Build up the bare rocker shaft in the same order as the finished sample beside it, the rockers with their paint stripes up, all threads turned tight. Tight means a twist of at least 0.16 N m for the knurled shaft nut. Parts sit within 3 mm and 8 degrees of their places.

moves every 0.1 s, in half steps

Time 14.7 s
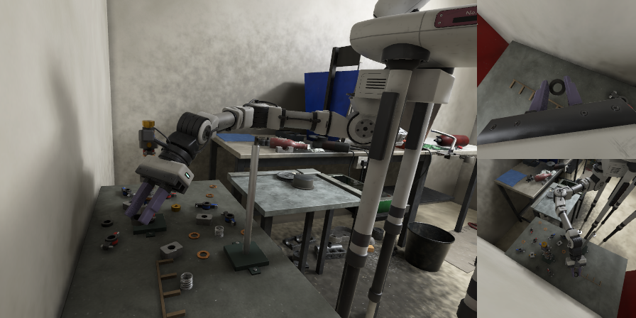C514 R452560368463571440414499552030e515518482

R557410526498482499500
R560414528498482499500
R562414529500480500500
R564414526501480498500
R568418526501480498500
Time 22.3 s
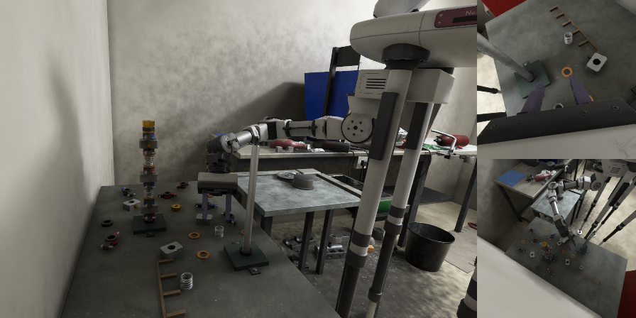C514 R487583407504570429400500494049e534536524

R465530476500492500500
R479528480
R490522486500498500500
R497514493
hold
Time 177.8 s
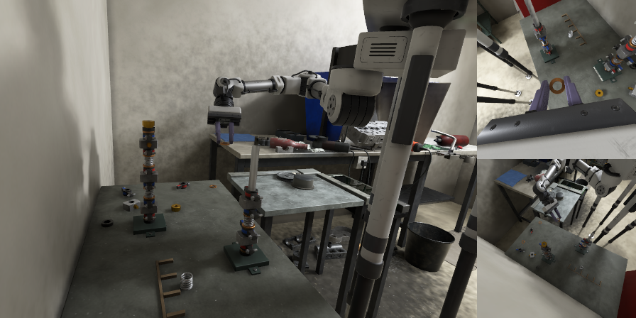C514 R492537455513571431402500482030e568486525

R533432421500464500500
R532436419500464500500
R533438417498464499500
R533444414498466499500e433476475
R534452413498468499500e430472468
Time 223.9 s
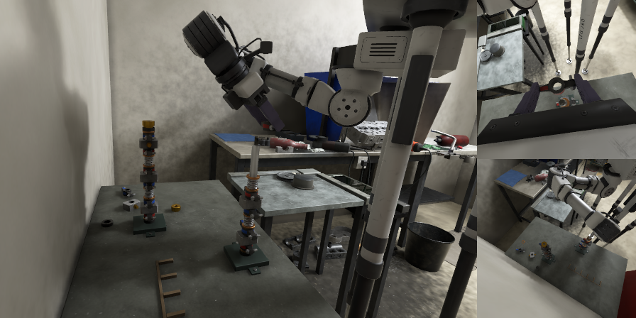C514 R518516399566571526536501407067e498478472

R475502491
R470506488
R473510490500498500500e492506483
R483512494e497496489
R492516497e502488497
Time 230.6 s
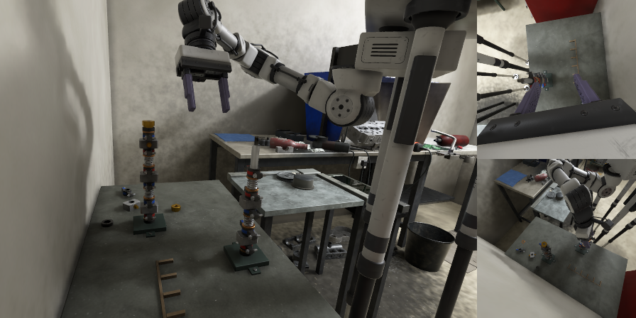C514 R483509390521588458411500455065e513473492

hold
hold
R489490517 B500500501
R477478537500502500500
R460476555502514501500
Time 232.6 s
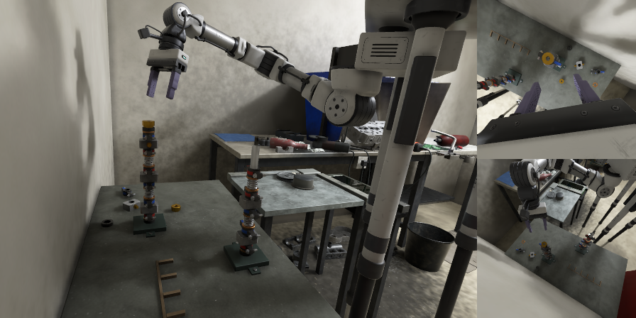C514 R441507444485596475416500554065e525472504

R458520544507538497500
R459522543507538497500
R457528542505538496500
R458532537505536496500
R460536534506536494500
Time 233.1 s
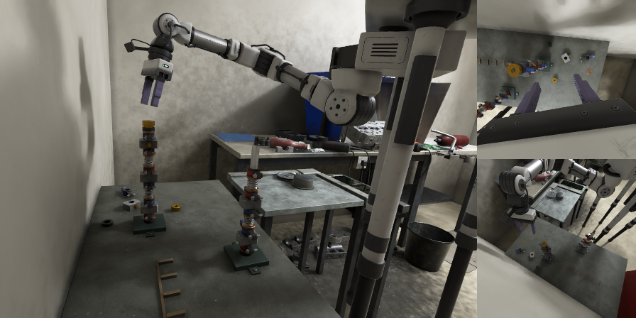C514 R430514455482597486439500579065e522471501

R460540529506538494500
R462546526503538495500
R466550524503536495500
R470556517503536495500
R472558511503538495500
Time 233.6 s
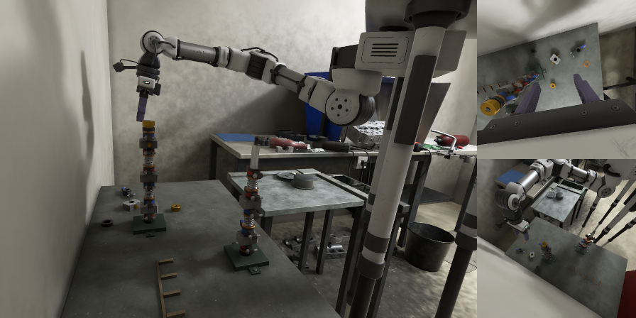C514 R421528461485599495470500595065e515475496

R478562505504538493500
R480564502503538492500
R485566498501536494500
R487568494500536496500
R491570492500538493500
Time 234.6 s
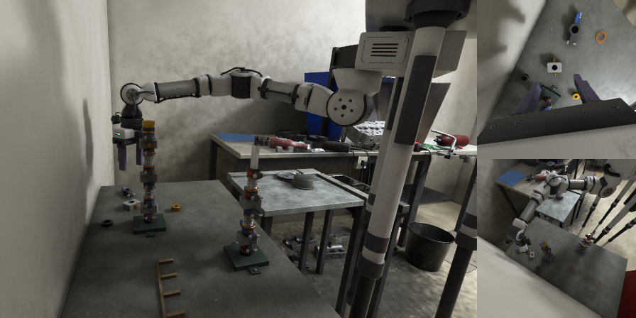C514 R416567458497600502539499592065e502492485

R500590488496532495500
R501588491498526496500
R500576493
R501562494500504500500
R499548497
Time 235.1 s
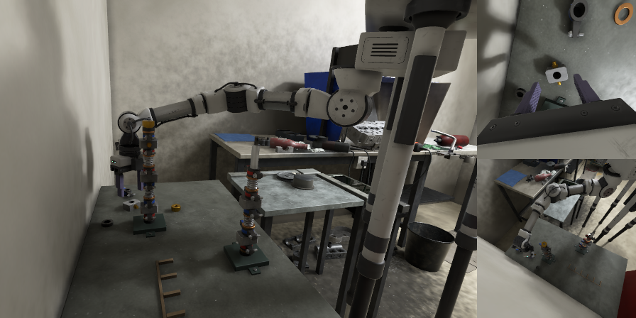C514 R416588456500600500552500585065e499504481

R501536498
R500518500
hold
hold
hold
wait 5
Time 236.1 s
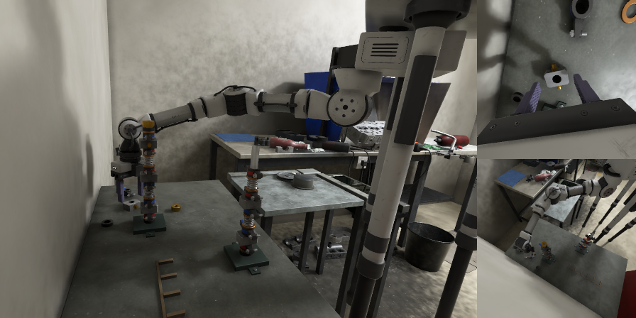C514 R416591456500600500552500585065e498507480

R500510500
R502522501
R502530501
R499528502
R500524500
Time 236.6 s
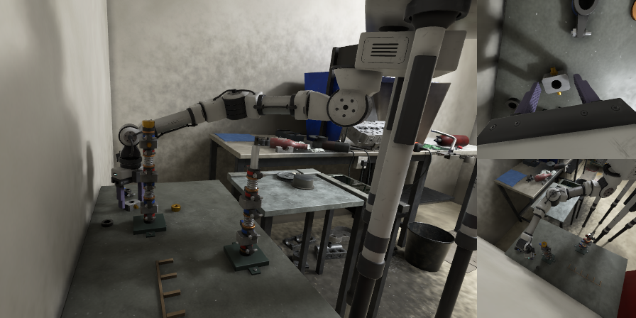C514 R416597456500600500552500585065e498510480

R500518500
R499512502
hold
hold
R500500500500500500460
R500500500500500500460
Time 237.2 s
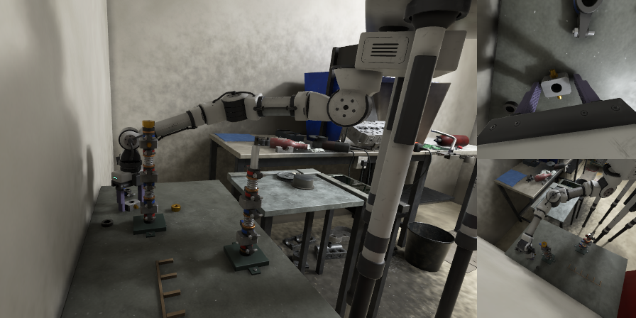C514 R416599456500600500552500585065e498511479

R500500500500500500460
hold
R500500500500500500460
R500500500500500500490
R500500500500500500490
R500500500500500500490
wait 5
R500476500
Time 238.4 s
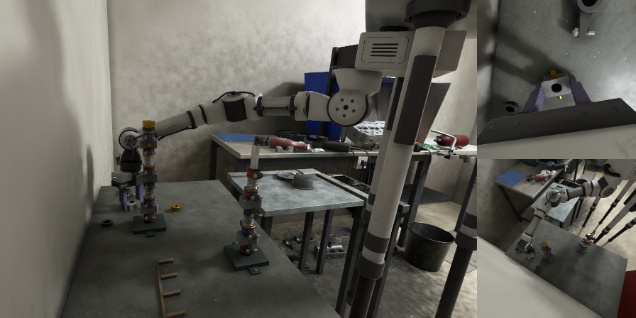C514 R416599456500600500552500585047e498511479

R501452503
R501440510500498500500
R501442517500494500500
R502448542500486500500
R503456566500478500500
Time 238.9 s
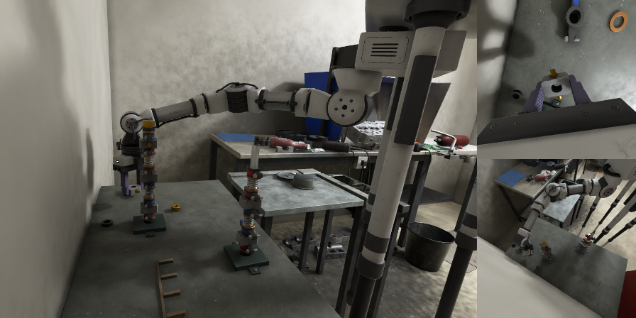C514 R416586461499600501548500588047e500503484

R511468580500472500500
R520478581500470500500
R528494565500474500500
R533510545501478498500
R535532520501482498500
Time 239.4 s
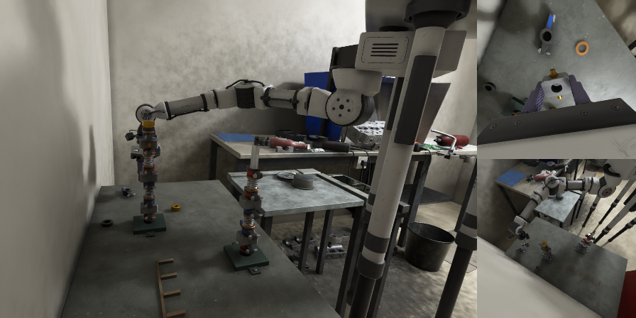C514 R423582479500600501525499597047e508501495

R532550501500484500500
R521562492500488500500
R508564495500494500500
R502556497
R500540500
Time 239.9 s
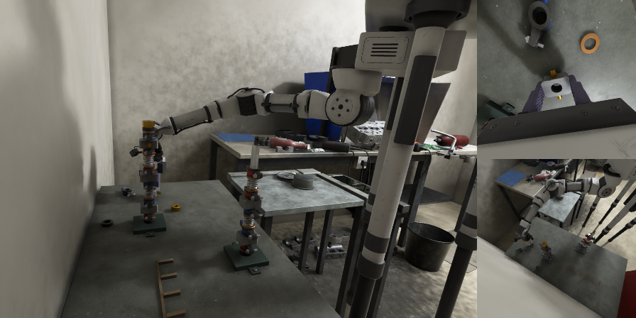C514 R427597478500600501516499599047e510508497

R500520500
hold
hold
R500502500500500500519
hold
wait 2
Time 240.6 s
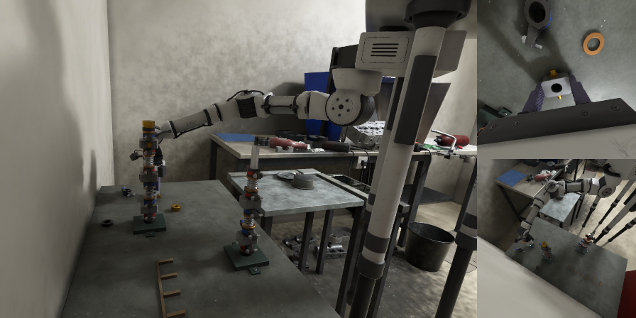C514 R427599478500600501516500599052e509509496

hold
R500500500
hold
hold
R500496500501500506500
R500486500502500515500
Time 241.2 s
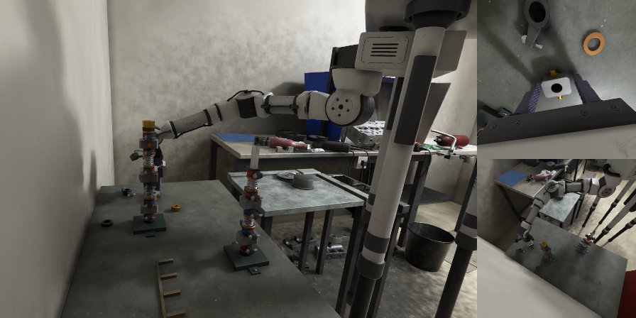C514 R427599478498600501516499599066e510509497

R501480503504500524500
R502478504504500531500
R503480499505500534500
R506482499505500534500
R507484497505500534500
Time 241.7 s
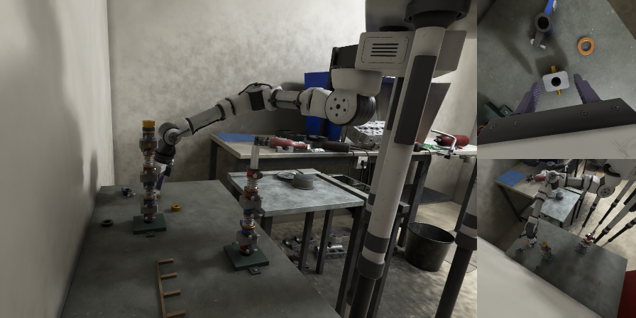C514 R428594478471596506516499599066e520501507

R508484498505500534500
R510486499505500534500
R513486499504500535500
R515490498503498533500
R515492498504498531500
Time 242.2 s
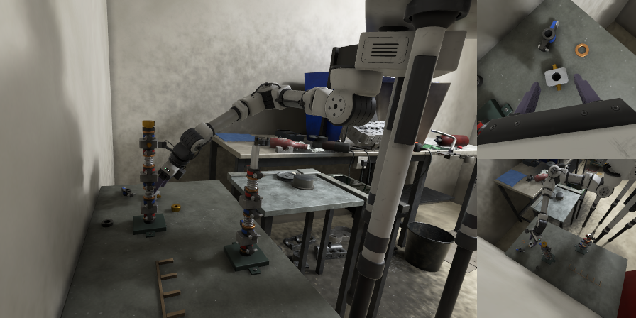C514 R431590478443582510516499599066e531501515

R515494498504500528500
R513496499502500523500e538538519
R508498498502500515500
hold
hold
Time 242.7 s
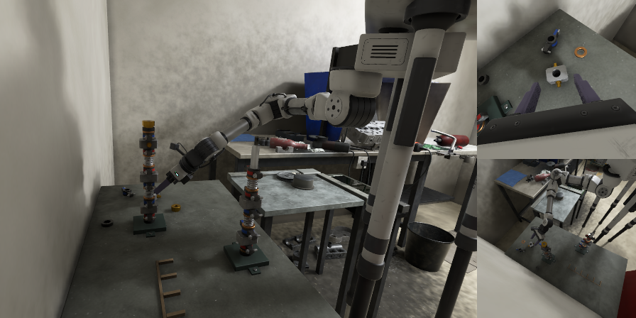C514 R434590477430570512516499599066e540510519

hold
hold
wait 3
R489510503
R478520505
R471530505
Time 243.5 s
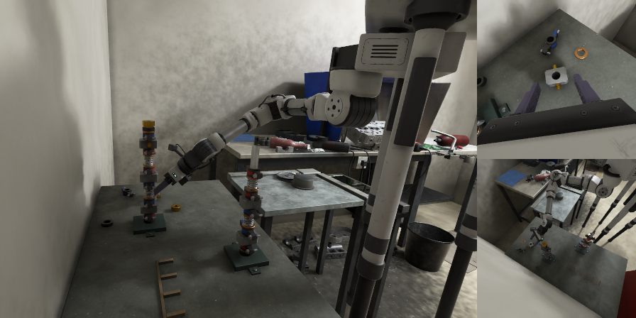C514 R432592478430570512516499599066e538511518

R469530504
R475524503
R485518502
R491510504
R494506501e493498496
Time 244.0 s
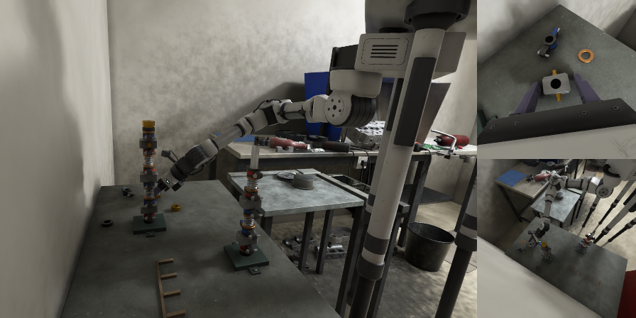C514 R426597479430570512516499599066e534516515

hold
R500500500500502500500
hold
R500500500500500500460
R500500500500500500460
R500500500500500500460
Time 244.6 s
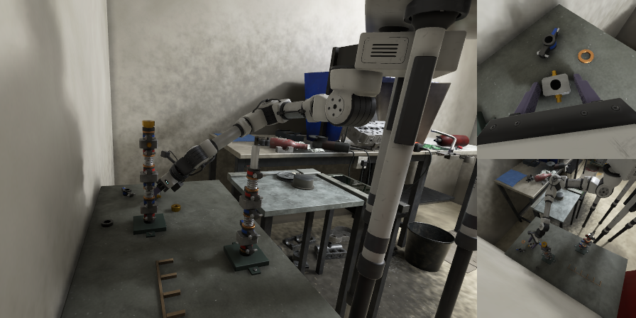C514 R425598479430570512517499599066e534516515

hold
hold
R500500500500500500460
R500500500500500500490
R500500500500500500490
R500500500500500500490
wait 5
R500474500
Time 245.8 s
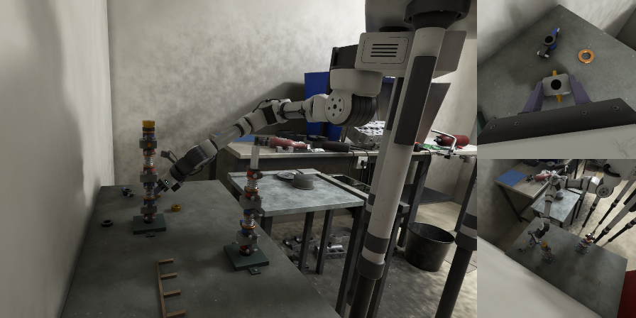C514 R425598479430570512517499599047e534516515

R502444501
R504416498e505436508
R508402491e506422509
R514398485
R522400476500496500500e519424507
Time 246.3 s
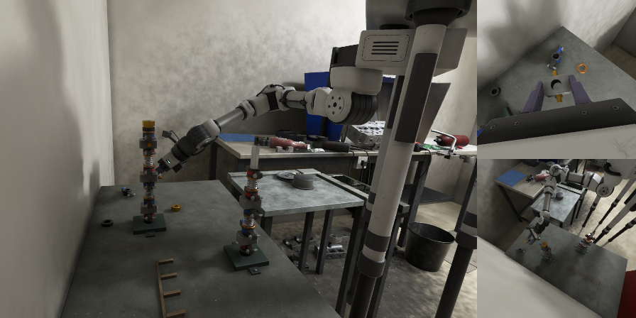C514 R427577477430570512517499599047e536500517

R528400470500484500500e529414506
R535404463500472500500e538408503
R541414462500466500500e547410501
R542422460498464499500e549426500
R542430460498462499500e552456507
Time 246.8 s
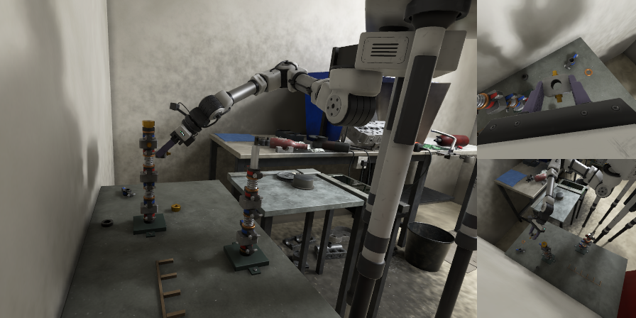C514 R437552467429571496493499600047e546478518

R542436460500462500500e554480512
R543442461500462500500e550496515
R543446461499462502500e548514518
R544450464499462502500e543522518
R544454464500462500500e536518513
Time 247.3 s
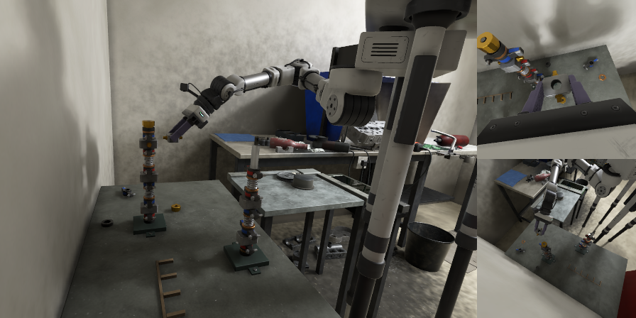C514 R448537457435571472460499591047e560477522

R546456465500462500500
R547458463498462499500
R547462463498462499500
R548464464500462500500
R550466465499462502500
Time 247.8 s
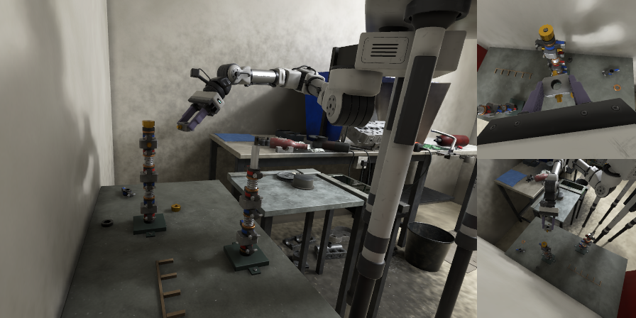C514 R461526447449571452431499572047e566483525

R550468465497462501500
R551470464498462499500
R553472465500462500500
R554472463500462500500
R556474464500462500500
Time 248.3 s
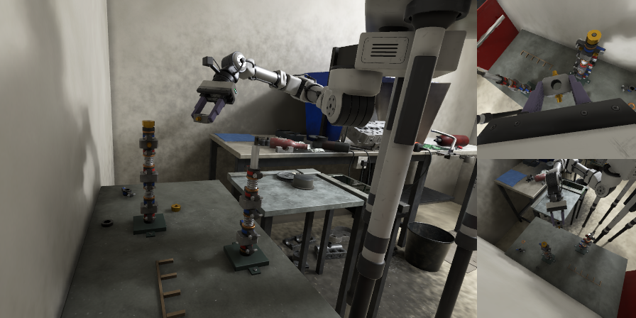C514 R475519437468571437411499545047e565492526

R557478465500462500500
R560480465498464499500
R563482464498464499500
R564484462500462500500
R567488462501462498500
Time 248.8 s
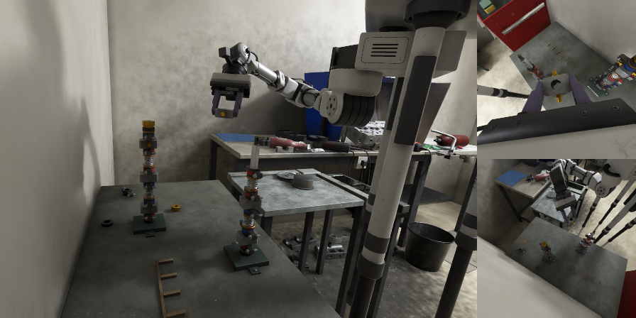C514 R491513427491571430401499512047e560496526

R570490459499462497500
R575494460498464499500
R576498458500464500500e476506497
R572504460500468500500e474504493
R568508463500472500500e474508493
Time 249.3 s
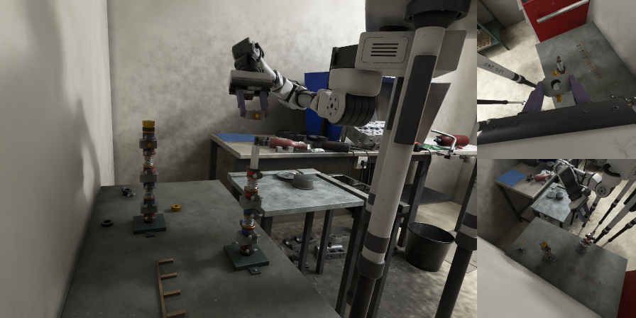C514 R511512415514572432402500479047e553499524

R559512466498476499500e476506492
R549514471498482499500e481504493
R534514479500488500500e484506495
R523508486500494500500
R511504493
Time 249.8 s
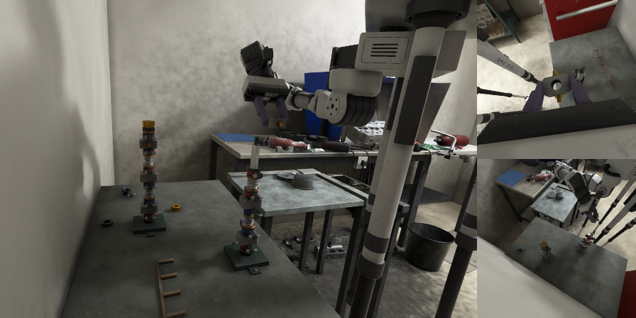C514 R522516408525571434406500465047e548500523

R504502498
R500500500
hold
hold
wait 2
R475500475
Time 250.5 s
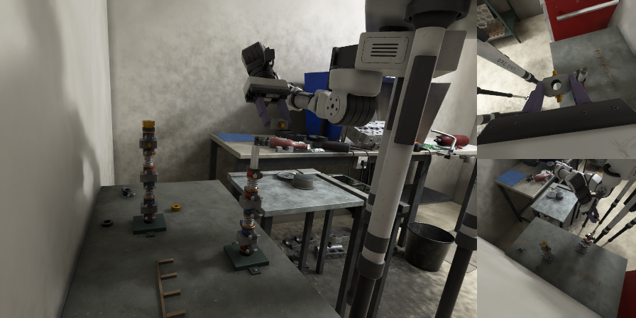C514 R522516407525571434406500465047e548500523

R454502450
R446506440
R451510446
R470512465
R485516483
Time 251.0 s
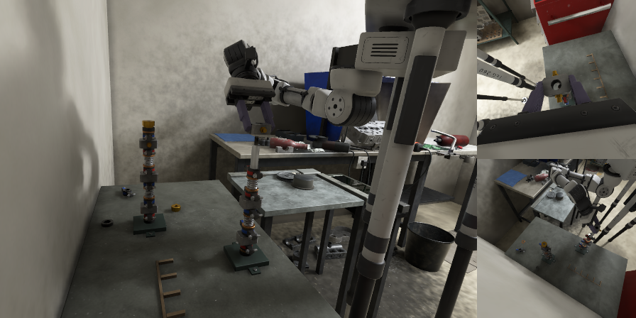C514 R511518395525571434406500465047e531496514

R494520494
R498524499
R500522500
R500518500
R500514500
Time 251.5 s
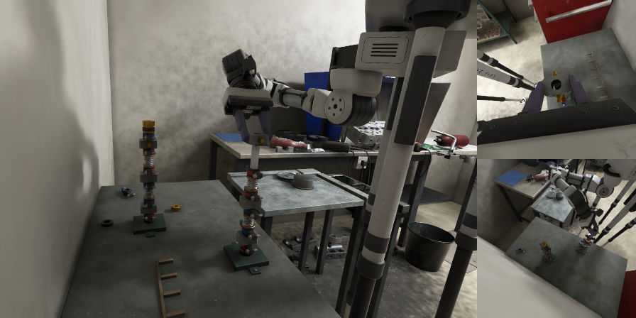C514 R510524395525571434406500465047e531498514

R500512500
R500514500
R502518501
R499528502
R499540502
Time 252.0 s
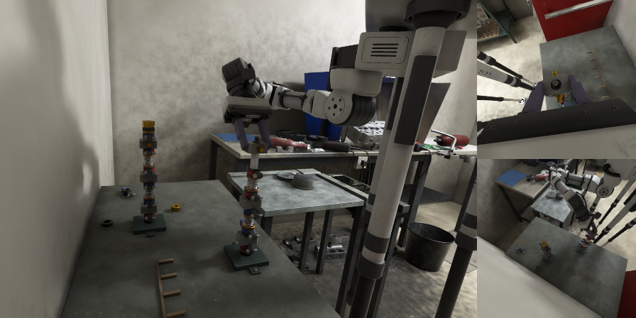C514 R510530395525571434406500465047e531501515

R500544500
R500540500
R502528501
R499516502
R499510502
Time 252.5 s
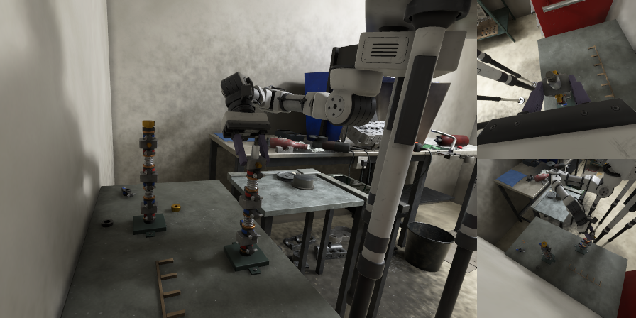C514 R510538395525571434406500465047e532505515

R500508500
hold
hold
R500504500500500500519
hold
hold
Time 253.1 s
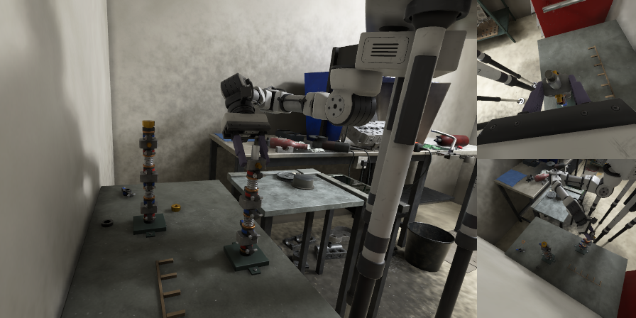C514 R510538395525571434406500465047e532506515

hold
hold
hold
hold
hold
R496490510e507488504
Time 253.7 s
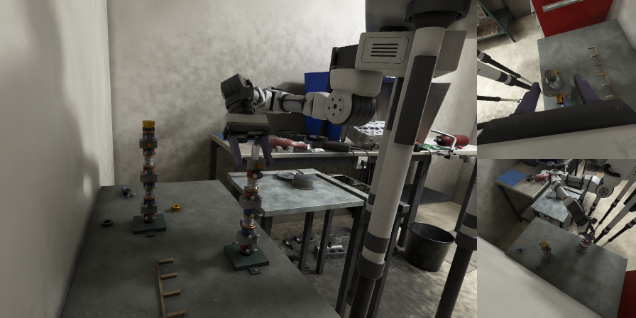C514 R510539395525571434406500465066e532506515

R488470526
R482456543
R476452553500502500500
R465466563500508500531
R451488571501512498500
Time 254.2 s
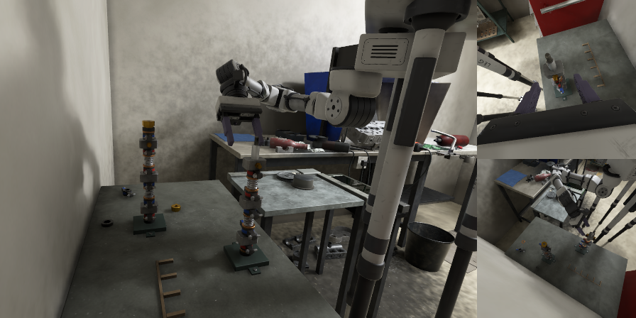C514 R504529409522571433405499469066e540503519

R440508573501516498500
R431520572500520500500
R426528572500522500500
R423534570500524500500
R422538567500526500500e522510507
